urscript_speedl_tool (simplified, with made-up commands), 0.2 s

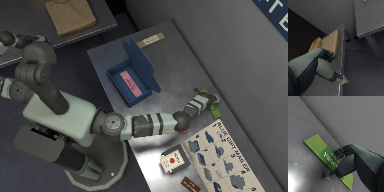R 457 1286 506, 0 100 -1, 91 0 41, 71, tips 13 -3 104, 18 81 105, 3 81 104, -11 81 102. L -540 1137 775, -1 100 0, -38 0 -92, 70, tips 13 2 104, 18 -81 106, 3 -80 106, -10 -81 102. Base. Camera 2097, 4 92 39, 100 -4 0

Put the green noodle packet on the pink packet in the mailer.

right: speedl(in_tool([0.000, 0.000, 0.000, 0.00, 0.00, 0.00]), a=5)
right: rq_move(37)
right: set_thumb([0.000, 0.010, 0.000])
right: set_index([0.000, -0.005, 0.000])
right: set_middle([0.004, -0.016, 0.002])
right: set_ring([-0.002, -0.007, 0.000])
left: speedl(in_tool([0.000, 0.000, 0.000, 0.00, 0.00, 0.00]), a=5)
left: rq_move(33)
left: set_thumb([0.000, 0.000, 0.000])
left: set_index([0.000, 0.000, 0.000])
left: set_middle([0.000, 0.000, 0.000])
left: set_ring([0.000, 0.000, 0.000])
set_base([0.000, 0.000, 0.00])
